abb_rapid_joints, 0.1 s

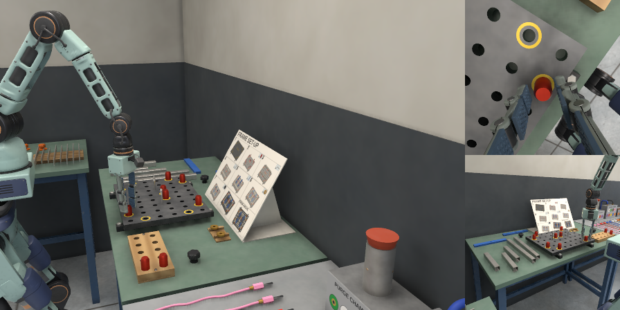R joints 27 29 6 126 -7 25 33, 391 -141 881, 0 0 -100, -74 -68 0, 34. Torso joints 390. Base. Camera 215 -1489 1454, 37 88 -29, 92 -39 -1
MoveAbsJ [26.5,29.3,6.0,125.5,-7.1,25.2,32.6], vmax, fine, tool0;
g_MoveTo 34.2;
Set_torso [390.4];
Set_base [0.0,0.0,0.0];

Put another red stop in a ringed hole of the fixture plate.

MoveAbsJ [28.4,25.1,7.0,124.6,-6.0,30.4,30.5], vmax, fine, tool0;
